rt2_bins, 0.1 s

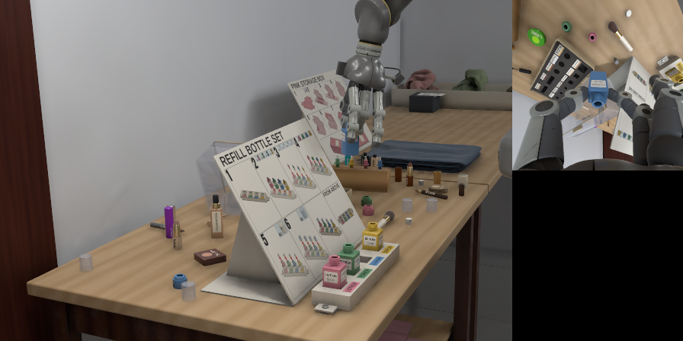R 520 20 223, 19 13 -97, -62 78 -2, 27, tips 0 -26 175, 30 97 176, 0 24 177, -30 94 176. Base. Camera -64 1630 543, 45 -86 -24, -89 -46 -3

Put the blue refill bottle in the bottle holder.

0 120 145 127 129 127 137 234 128 128 128 128 128 128 128 128 128 128 128 128 128 128 128
